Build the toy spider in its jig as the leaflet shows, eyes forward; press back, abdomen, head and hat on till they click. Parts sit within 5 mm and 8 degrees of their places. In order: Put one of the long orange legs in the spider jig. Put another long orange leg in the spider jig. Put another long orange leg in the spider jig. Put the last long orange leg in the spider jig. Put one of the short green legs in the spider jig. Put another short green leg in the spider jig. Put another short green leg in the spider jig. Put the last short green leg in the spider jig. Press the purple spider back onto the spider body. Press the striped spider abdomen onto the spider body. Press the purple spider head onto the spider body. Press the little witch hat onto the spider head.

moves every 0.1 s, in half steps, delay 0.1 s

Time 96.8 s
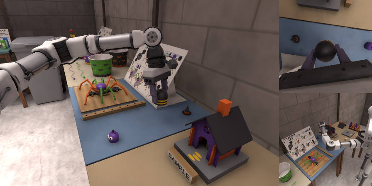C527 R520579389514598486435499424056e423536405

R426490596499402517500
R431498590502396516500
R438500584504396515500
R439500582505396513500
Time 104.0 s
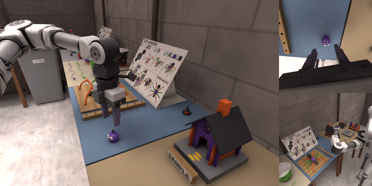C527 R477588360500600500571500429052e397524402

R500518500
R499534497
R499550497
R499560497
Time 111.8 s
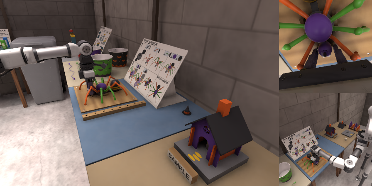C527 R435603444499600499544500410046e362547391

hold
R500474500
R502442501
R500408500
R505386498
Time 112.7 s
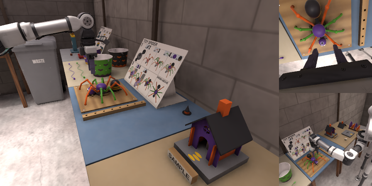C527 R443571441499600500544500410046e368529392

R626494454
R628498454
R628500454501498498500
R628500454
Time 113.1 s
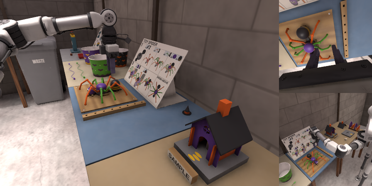C527 R470569431499600500545500411038e385523399

R628500454
R626500454501498498500
R626500454
R628500454
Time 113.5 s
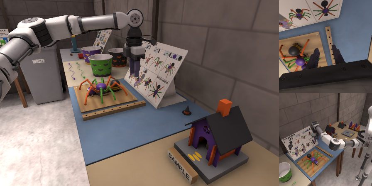C527 R498569421499600500546501411038e408522402

R628500454498498499500
R626502454
R626500454501498498500
R628502454
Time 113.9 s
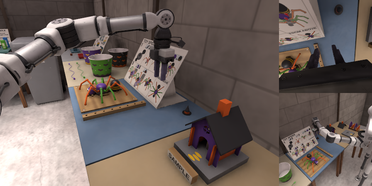C527 R526569411499600499547500412038e435522399

R627506456
R620516462
R585550486
R546582510
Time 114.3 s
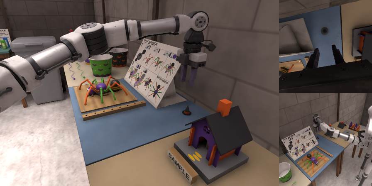C527 R552572402499600500548500412038e462524387

R515584520
R501564512
R498534505
hold
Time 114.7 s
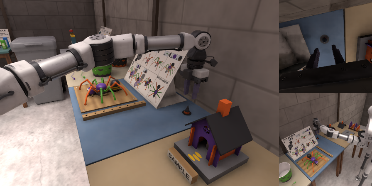C527 R555588405499600500548501412038e468533385

hold
hold
R499518502500498500500
R500536504
R499554506499500502500
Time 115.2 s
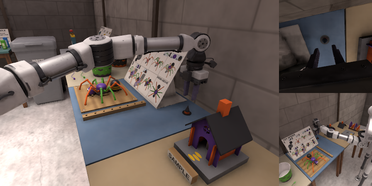C527 R555589405500600501548501412038e467534386

R499562506499500502500
R501562503
R500556500
R500544500
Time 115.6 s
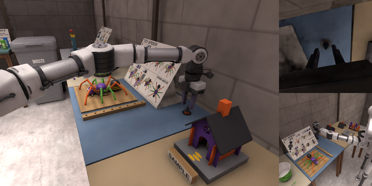C527 R555602406499600500548501412038e468540386

R499528502
R500514500
hold
hold
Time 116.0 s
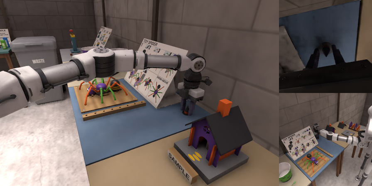C527 R555609406499600500548501412038e468544386

hold
R500502500500500500462
hold
hold
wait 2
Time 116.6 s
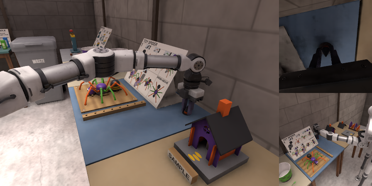C527 R555608406499600500548500412022e468544386

hold
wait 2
R500482500
R501458498
R502426495
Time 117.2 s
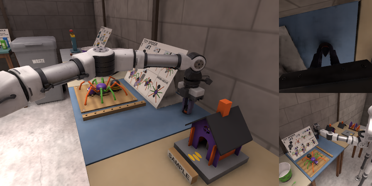C527 R555606406499600500548501412021e468543386

R506402487
R507384484
R501378483
R466390498499498502500
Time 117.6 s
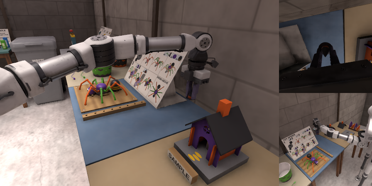C527 R556584403499600500548501412021e469533384

R427414516499494502500
R398452533498490499500
R380484543500490500500
R372500546499488502500
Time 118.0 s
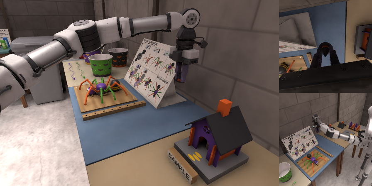C527 R540569408499600500553501415021e456523391

R372502546497484501500e377498544
R372502546497482501500e378502533
R372502546499482502500
R372502546499484502500
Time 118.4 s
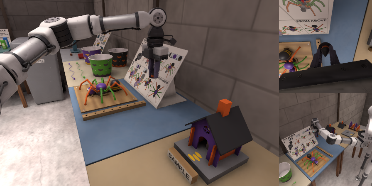C527 R512568417499600500562500422021e428521401

R372502546500482500500
R372502546500482500500
R374502547500482500500
R374502546499482502500
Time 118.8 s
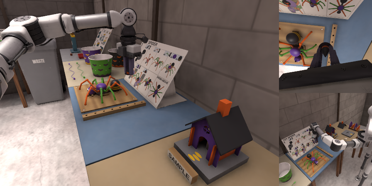C527 R485568427499600500572500430021e403520401

R373502544499484502500
R375500545500486500500
R375502545500486500500
R377512544499488502500
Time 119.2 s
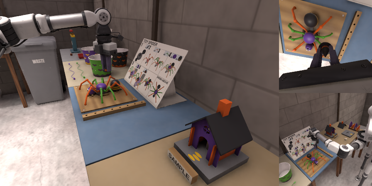C527 R457569437500600500579500439021e381521396

R385530541499490502500
R418564531
R455592517500496500500
R481590507
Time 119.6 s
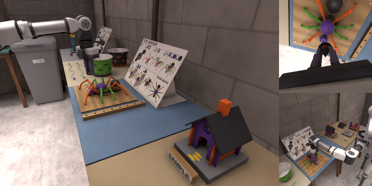C527 R437579444499600499583500444021e366526391

R495566502502500501500
R500532500
hold
R500500500
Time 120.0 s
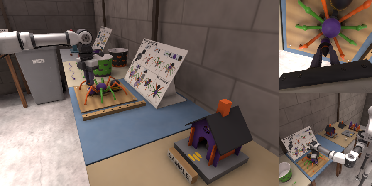C527 R435590444499600500583501445021e364532391

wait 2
R502504501
R502506501501500498500
R502510501
R500510500
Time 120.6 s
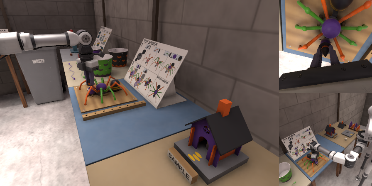C527 R436591445500600500583500445021e364533391

R500512500
R500512500
R500512500
R500512500
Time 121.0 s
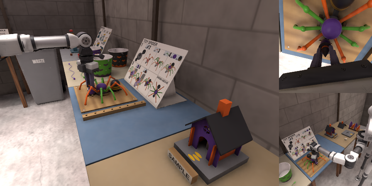C527 R435594444500600500583500445021e363534391

R500510500
R500510500
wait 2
R502502501
R502496501
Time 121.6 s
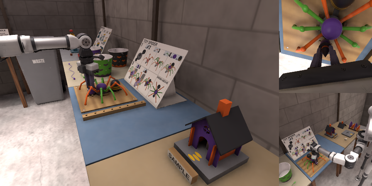C527 R435595444500600500583500445021e363535391

R502492501
R502488501
R500490500
hold
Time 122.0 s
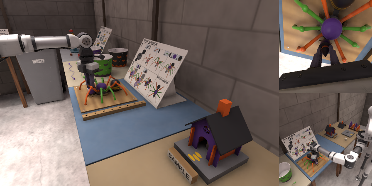C527 R436594444499600500583501445021e364534391

hold
hold
R500502500
R500506500501500498510
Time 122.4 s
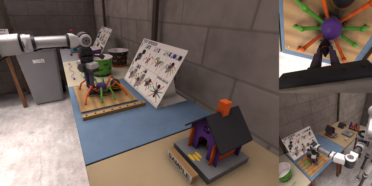C527 R435593444499600500583500445021e364534391

R500504500501500498509
hold
hold
R500500500
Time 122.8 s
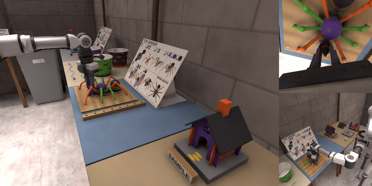C527 R435594444500600500583500445031e363534391

hold
hold
hold
R500476500
R496450498500500500540e498480495
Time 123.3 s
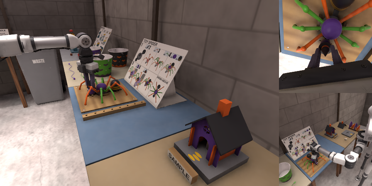C527 R435594444500600500583500445030e363534391

R475426487500500500540e480470480
R452416476500500500540e465464467
R435414469500500500540
R432422465499500502531
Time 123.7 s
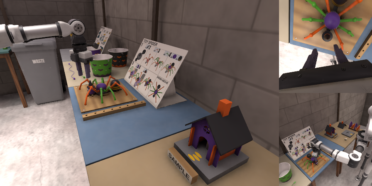C527 R428577441501600501583500445056e359528387

R445438471
R462458481
R480480491
hold
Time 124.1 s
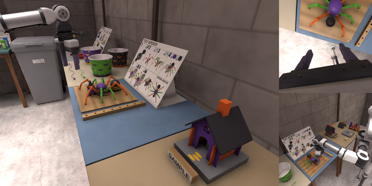C527 R418565436500600501583500445080e351522378

hold
hold
hold
hold
